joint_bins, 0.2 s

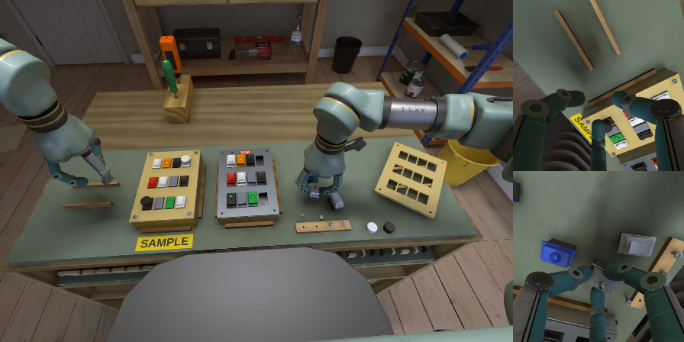R joints 81 41 -92 116 -132 103 53, 437 -175 65, 0 0 -100, -98 19 0, 20, tips 0 -18 145, 16 8 146, -17 8 146. L joints 98 61 -98 112 -121 106 17, 446 324 148, 0 0 -100, 100 -1 0, 37, tips 0 27 146, 23 -14 147, -23 -14 147. Torso joints 325. Base. Head -4 52. Camera 101 -4 577, 61 -4 -79, -7 -100 0

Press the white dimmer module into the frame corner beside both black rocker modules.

135 127 131 128 132 133 126 10 128 128 128 128 128 128 128 128 128 128 128 128 128 128 128 128 67 128 128 128 128 128 128 128 128 128 128 128 128 128 128 128
